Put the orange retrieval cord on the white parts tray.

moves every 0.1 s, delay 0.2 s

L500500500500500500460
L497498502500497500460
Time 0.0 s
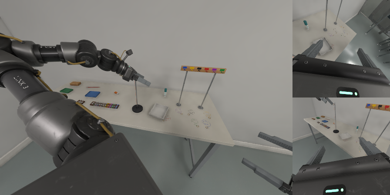C536 R586578295447522582578474558110e629598188 L500561377582555517530486406110e390516329

L493495505501494501460
L487492509501488501460
L483490512501484502468
L480489515501481502500
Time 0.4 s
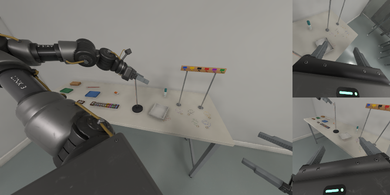C536 R586578295447522582578475558110e629598188 L497559379579556524537487408069e389514326

L480490517502480503500
L482492518502479503500
L484494518502480502500e506486493
L485496518501480502500e507490500
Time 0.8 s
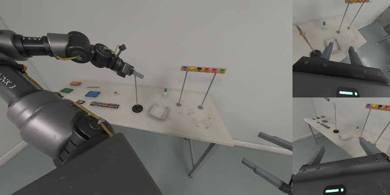C536 R586578295447522582578474558110e630598188 L490555386568558546561490422049e391506319

L485497519501480502500e508493507
L487499519502479503500e514488511
L489500519502479503500e518487515
L491502519502480503500e524482516
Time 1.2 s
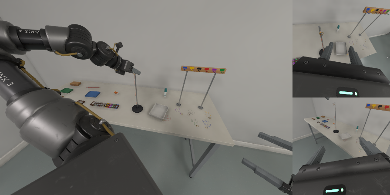C536 R586578295447522582578474558110e630598188 L484554393551558564581493442049e394503320

L492503519502480502500e530477516
L493505520502479502500e536477521
L494507520501479502500e539483528
L496507518501482502500e538485526
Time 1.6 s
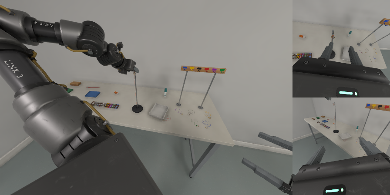C536 R586578295447522582578474558110e629598188 L480555401529558576594497467049e405495328

L498506514501486502500e533488520
L499504508501492502500e522493512
L499501503501496501500
hold
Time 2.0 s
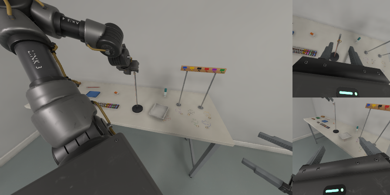C536 R586578295447522582578475558110e629598188 L479558406511558581599500486049e418490336

hold
hold
L499510510499500500494
L499518521499499500485
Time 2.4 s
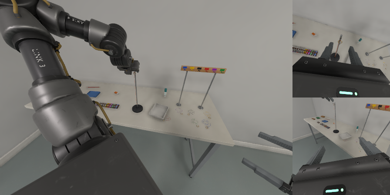C536 R586578295447522582578474558110e630598188 L479557407510557581599500487049e419490336

L499521526
L501518525
L501512516
L501506508
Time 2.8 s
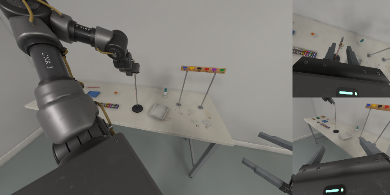C536 R586578295447522582578475558110e630598187 L478565416509558581599500488034e419496344

hold
hold
hold
L500500501500500499465
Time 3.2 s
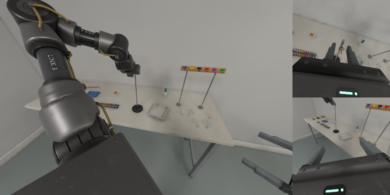C536 R586578295447522582578474558110e629598188 L479566418509558581599500488034e419498346

hold
hold
hold
hold
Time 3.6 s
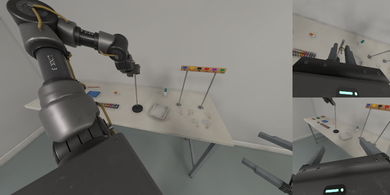C536 R586578295447522582578474558110e630598188 L479566418510558581599499488017e419499346

hold
hold
hold
hold
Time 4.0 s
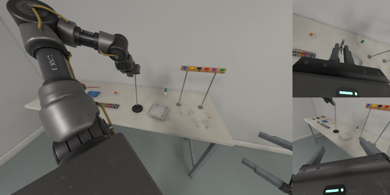C536 R586578295447522582578474558110e629598188 L479566418510558581599499488016e419499346

hold
hold
L500498498497500501500
L500496496493500502500
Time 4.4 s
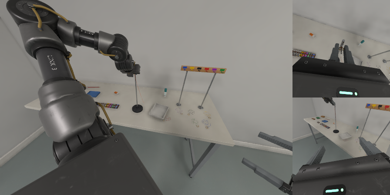C536 R586578295447522582578474558110e629598188 L479566418510558581599499488016e419499346

L499496494491500502500
L499498492490500502500
L499498491490500501500
L499497492490500501500
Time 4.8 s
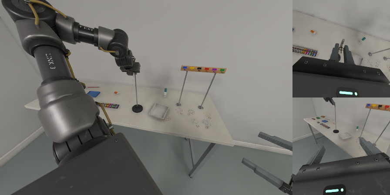C536 R586578295447522582578474558110e629598188 L478565416508566574599501488016e420496344

L499494493493500501500
L499491493496500501500
L499487491499500500500
L501485488501500500500
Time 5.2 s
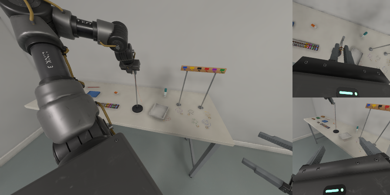C536 R586578295447522582578474558110e629598188 L478563413508574567599501488016e420493341

L510488486502502500500
L521493487502504500500e507496502
L537500494502506499500e516502515
L548507501503508499500
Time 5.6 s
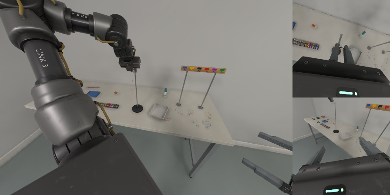C536 R586578295447522582578474558110e630598188 L482558408509572569599501486016e422490339

L553513507503509499500
L552514508504509499500
L552515509504509498500
L551516509504509498500e534511525
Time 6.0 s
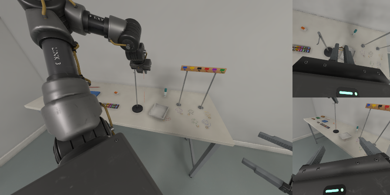C536 R586578295447522582578475558110e629598188 L501562410517570570597501475016e435490347

L551519510503509498500e533517527
L548520510503509498500e532516523
L540517507503507499500e528512516
L529511504503505499500e521508510
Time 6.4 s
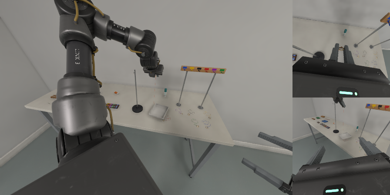C536 R586578295447522582578474558110e629598188 L522570413527566570593500464016e449495357

L516506501502503499500e511505505
hold
hold
hold
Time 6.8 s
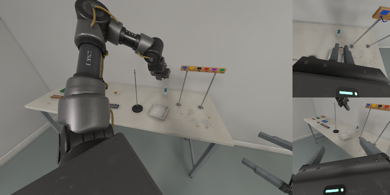C536 R586578295447522582578475558110e629598188 L530573415531564570591501459016e455497359

hold
hold
hold
hold
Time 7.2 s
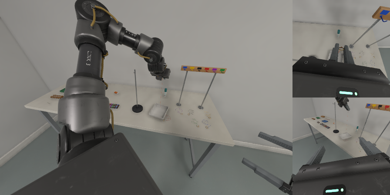C536 R586578295447522582578474558110e629598188 L529573415531564570591500459016e455497359

hold
hold
hold
hold
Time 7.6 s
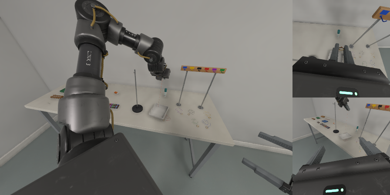C536 R586578295447522582578474558110e630598188 L529573415531564570591500459016e455497359

hold
hold
hold
hold
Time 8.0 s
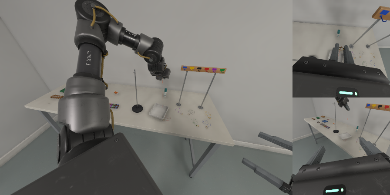C536 R586578295447522582578474558110e629598188 L529573415531564570591500459016e455497359

hold
hold
hold
hold
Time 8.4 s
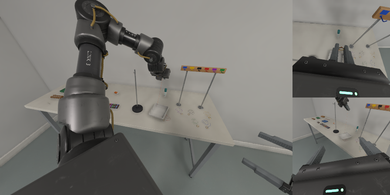C536 R586578295447522582578474558110e629598188 L529573415531564570591500459016e455497359

hold
hold
hold
hold
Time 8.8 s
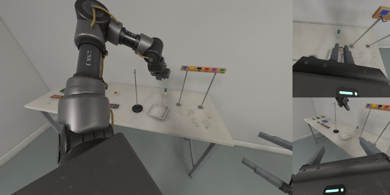C536 R586578295447522582578474558110e629598188 L529573415531564570591500459016e455497359

hold
hold
hold
hold
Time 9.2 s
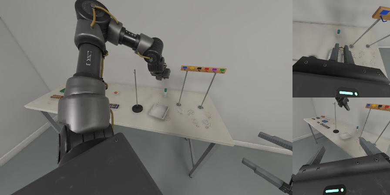C536 R586578295447522582578474558110e629598188 L529573415531564570591500459016e455497359

hold
hold
hold
hold
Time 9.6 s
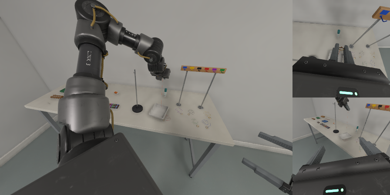C536 R586578295447522582578474558110e629598188 L529573415531564570591500459016e455497359

hold
hold
hold
hold
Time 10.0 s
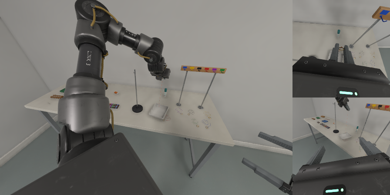C536 R586578295447522582578474558110e629598188 L529573415531564570591500459016e455497359

hold
hold
hold
hold
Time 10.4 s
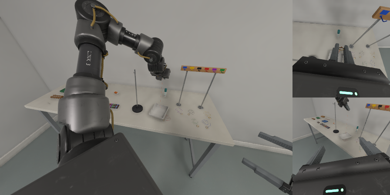C536 R586578295447522582578474558110e629598188 L529573415531564570591500459016e455497359

hold
hold
R500501500 L500501499
R500506500e500506500 L500506499e500506500
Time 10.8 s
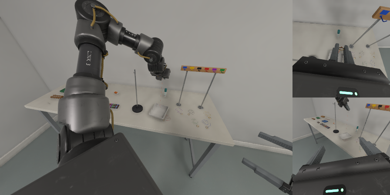C536 R586578295447522582578474558110e629598188 L529573415531564570591500459016e455497359

R500514500e500514500 L500514500e500514500
R500523500e499522499 L500523500e500522501
R500528500e498526498 L500528501e501525502
R500527500e498525498 L500527500e501524502
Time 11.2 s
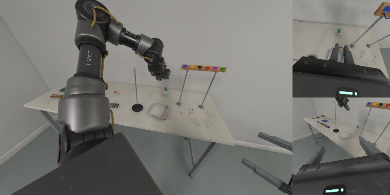C536 R586579295447522582578474558110e629598188 L530573415531564570591501459016e455497360

R500523500e499523499 L500522500e500522500
R500519499e501520501 L500519499e499521499
R499516499e502519502 L500516500e498520497
R500509500e502511502 L500509500e498513497
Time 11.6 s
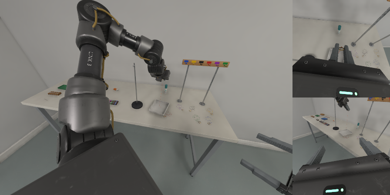C536 R586580295447522582578474558110e629599187 L530574415531564570591500459016e455498360

hold
R500499500
hold
hold
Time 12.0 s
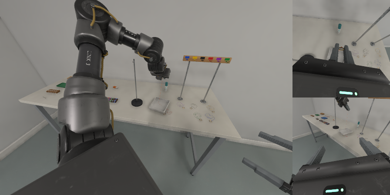C536 R586578295447522582578474558110e630598188 L530572415531564570591500459016e455497359

hold
hold
hold
hold
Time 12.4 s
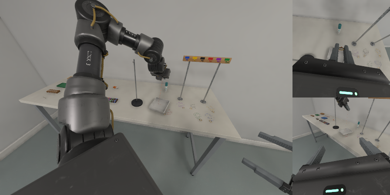C536 R586578295447522582578474558110e629598188 L530573415531564570591501459016e455497359

hold
L500512500
L500526500
L500541500499500500500
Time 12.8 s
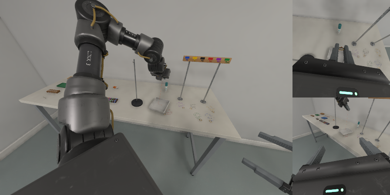C536 R586578295447522582578474558110e630598188 L530574415531564570591501459016e455497360

L500549501
L500553500498500500500
L500553499
L500552499499501501500
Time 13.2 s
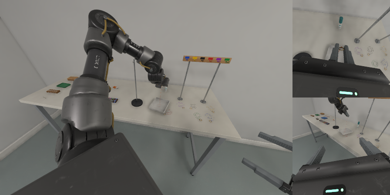C536 R586578295447522582578474558110e630598188 L530593415531565570591500460016e460506366

L500554499499501501500
L500554500
L499553499499500500500
L497546495499500500500
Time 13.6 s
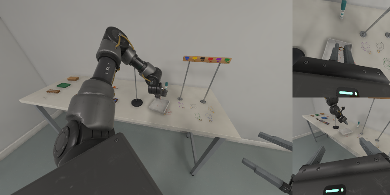C536 R586578295447522582578474558110e630598188 L530614415530566568591501459016e467519373

L495538490498500500500
L493525484
L492517480
L492509481
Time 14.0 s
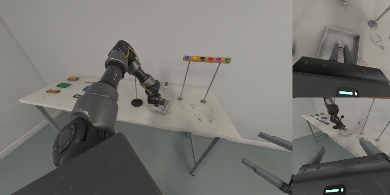C536 R586578295447522582578474558110e630598188 L528630411530568567591500459016e471529376

L493505485
hold
hold
L500500500
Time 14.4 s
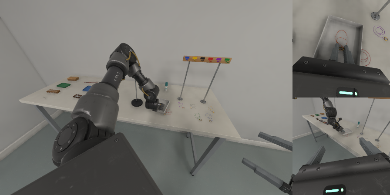C536 R586578295447522582578474558110e630598188 L525633405530568567591500459016e472530377

hold
hold
L500500500500500500515
hold
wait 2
